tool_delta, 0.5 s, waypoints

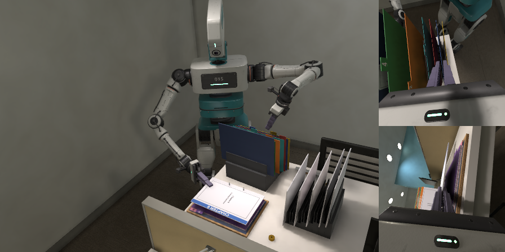R -9 1091 1261, 50 1 -87, -2 100 0, 3. L 325 866 1429, -29 91 29, 62 -5 78, 11. Base. Camera 1891, -5 50 87, 99 11 0

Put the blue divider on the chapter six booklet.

R499509502499499494515 L490500556500500500500 B500500500
